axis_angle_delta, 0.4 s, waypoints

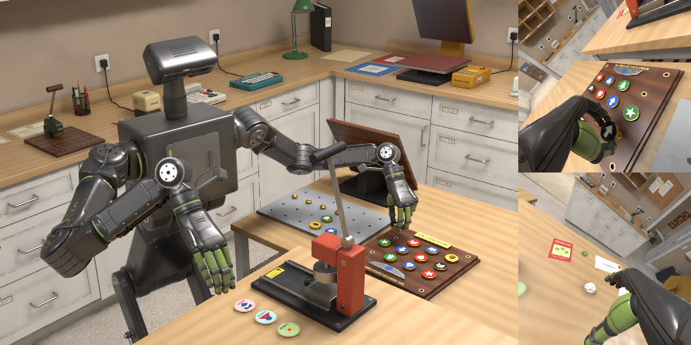R 505 -203 1114, 0 0 -100, 100 0 0, 96, tips 15 -12 123, 21 106 124, 4 106 125, -13 107 122, -28 104 102. L 311 587 873, 0 -1 -100, -95 32 0, 32, tips 15 -21 124, 24 -69 126, 6 -67 125, -10 -42 56, -22 -42 51. Base. Camera 1467 -764 1822, -75 53 -40, 59 80 -4

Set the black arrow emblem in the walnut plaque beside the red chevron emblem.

right position: 0.0 0.0 0.0; thumb: 0.0 0.0 0.0
left position: 0.0 0.0 -2.9; rotation: -0.06 0.05 1.00 1.3; gripper: 1.8; thumb: 0.1 -1.5 -0.3; index: -0.1 0.7 -0.1; middle: 0.0 0.7 -0.2; ring: 0.0 0.1 0.0; little: 0.0 0.0 0.0
base: 0.0 0.0 0.0
